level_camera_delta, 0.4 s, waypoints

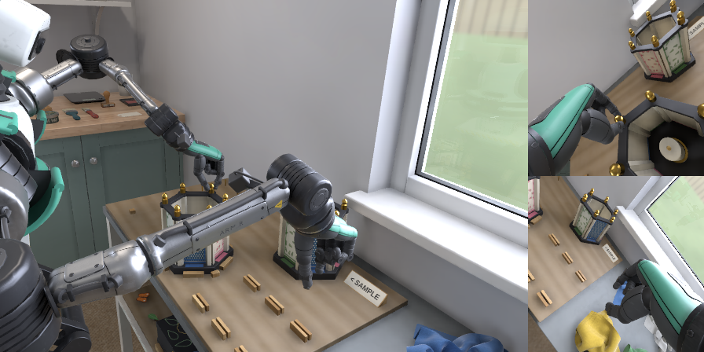R 96 392 553, 1 100 -1, 54 0 84, 16, tips 15 25 124, 15 69 125, 7 43 74, -10 40 66, -21 39 60. L -120 449 1008, 7 100 4, -88 8 -47, 0, tips 14 -36 123, 16 -56 125, 7 -45 63, -10 -43 56, -22 -42 51. Base. Camera 637, 2 38 92, 100 -4 0

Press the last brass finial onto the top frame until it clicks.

R502501501500500500499t500500500i500500500m500500500r500500499l500500500 L499509501500500502500t500501500i500499500m500500500r500500500l500500500 B500500500
